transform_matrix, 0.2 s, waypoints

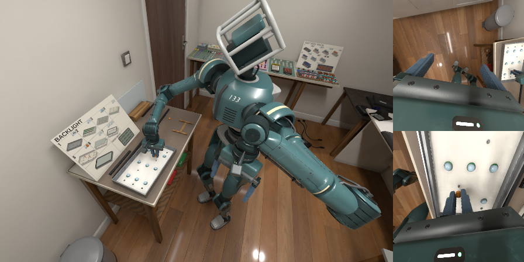R 434 -134 63, 0 0 -100, 84 -54 0, 13. L 303 331 386, 22 10 -97, 38 -92 -1, 110. Base. Camera 543 530 884, -35 -63 -69, -90 44 5
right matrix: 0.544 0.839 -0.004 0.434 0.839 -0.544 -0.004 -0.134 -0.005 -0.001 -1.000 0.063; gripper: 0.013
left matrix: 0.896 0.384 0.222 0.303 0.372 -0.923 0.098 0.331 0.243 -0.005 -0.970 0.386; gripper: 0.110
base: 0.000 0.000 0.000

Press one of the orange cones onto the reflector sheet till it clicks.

right matrix: 0.545 0.839 0.000 0.435 0.839 -0.545 0.000 -0.134 0.000 0.000 -1.000 0.058; gripper: 0.000
left matrix: 0.896 0.385 0.222 0.302 0.372 -0.923 0.098 0.330 0.242 -0.005 -0.970 0.386
